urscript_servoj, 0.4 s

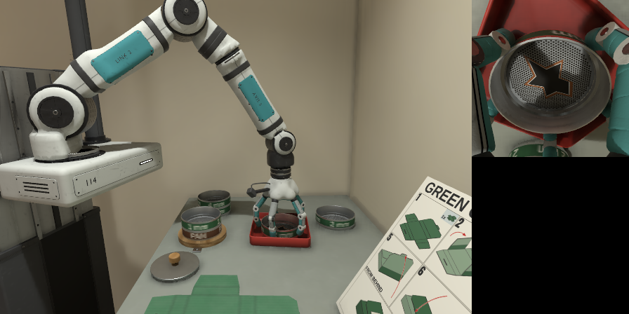R joints -35 48 100 0 32 -45, 497 311 852, 0 0 -100, 16 99 0, 115, tips 0 -67 147, 63 -21 147, 39 52 147, -38 52 147, -62 -21 147. Torso joints 754. Base. Camera 658 -476 1240, -35 91 -21, 94 35 -4
servoj([-0.6194, 0.8354, 1.7525, -0.0065, 0.5508, -0.7845])
rq_move(70)
set_thumb([0.000, -0.067, 0.147])
set_index([0.063, -0.021, 0.147])
set_middle([0.039, 0.052, 0.147])
set_ring([-0.038, 0.052, 0.147])
set_little([-0.062, -0.021, 0.147])
set_torso([0.754])
set_base([0.000, 0.000, 0.0000])

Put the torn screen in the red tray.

servoj([-0.6188, 0.8361, 1.7520, -0.0066, 0.5496, -0.7851])
rq_move(52)
set_thumb([0.000, -0.072, 0.147])
set_index([0.068, -0.022, 0.147])
set_middle([0.042, 0.056, 0.147])
set_ring([-0.041, 0.056, 0.147])
set_little([-0.067, -0.023, 0.147])
